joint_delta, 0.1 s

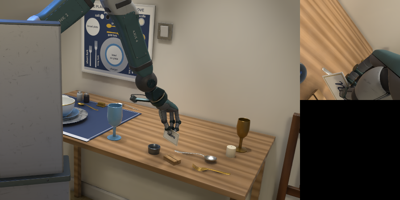R joints 77 39 118 -17 -22, 194 -523 114, -22 -13 -97, 51 -86 0, 0, tips 15 40 124, 21 52 125, 4 51 125. Torso joints 668. Base. Camera -879 -101 583, 91 -28 -29, -28 -96 6

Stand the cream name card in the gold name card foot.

R450484481543533500t501512495i500494498m500495498 B500500500
